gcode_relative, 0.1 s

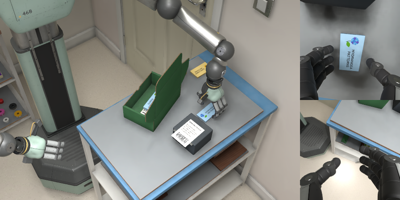R 489 -174 929, -10 63 -77, 83 48 29, 38, tips 0 -29 145, 23 27 146, 0 27 147, -23 27 147. L 594 478 834, 2 0 -100, -98 -22 -2, 66, tips 0 43 145, 23 -41 147, 0 -41 147, -23 -41 147. Base. Camera 1308 -273 2137, -53 33 -78, 54 84 0

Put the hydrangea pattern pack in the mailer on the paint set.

T1 G91 G1 X0.0 Y0.0 Z0.0 A0.0 B0.0 C0.0 S38.3
T2 G91 G1 X0.2 Y-0.2 Z-4.8 A0.0 B0.0 C-0.2 S66.3
